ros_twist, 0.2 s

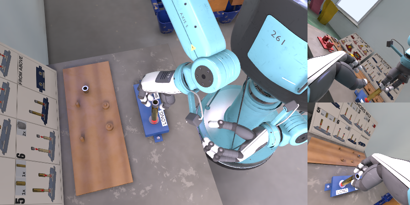R 505 -138 133, 1 0 -100, 37 -93 0, 21, tips 15 29 124, 24 65 125, 6 65 125. L 459 10 123, 43 -91 0, -91 -43 0, 31, tips 15 -23 124, 21 -70 125, 4 -70 125. Base. Camera 722 67 720, -32 -32 -89, -74 68 3

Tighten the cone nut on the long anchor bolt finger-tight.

right_twist: {linear: {x: -0.004, y: -0.004, z: -0.001}, angular: {x: -0.02, y: 0.00, z: 2.05}}
right_gripper: {position: 0.024}
right_thumb: {thumb_x: 0.000, thumb_y: 0.000, thumb_z: 0.000}
right_index: {index_x: 0.000, index_y: 0.000, index_z: 0.000}
right_middle: {middle_x: 0.000, middle_y: -0.005, middle_z: 0.000}
left_twist: {linear: {x: 0.000, y: 0.000, z: 0.000}, angular: {x: 0.00, y: 0.00, z: 0.00}}
left_gripper: {position: 0.032}
left_thumb: {thumb_x: 0.000, thumb_y: 0.000, thumb_z: 0.000}
left_index: {index_x: 0.000, index_y: 0.000, index_z: 0.000}
left_middle: {middle_x: 0.000, middle_y: 0.000, middle_z: 0.000}
cmd_vel: {linear: {x: 0.000, y: 0.000}, angular: {z: 0.00}}
